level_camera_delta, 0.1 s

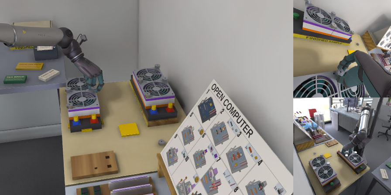R -202 748 1230, -1 100 1, 92 1 -39, 17, tips 16 30 125, 24 62 126, 7 63 126, -10 43 56, -22 42 51. Base. Camera 848, 1 54 84, 100 -2 0

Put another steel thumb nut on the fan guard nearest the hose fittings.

R500500499499567499485t501513496i498493498m500494498r500500500l500500500 B500500500
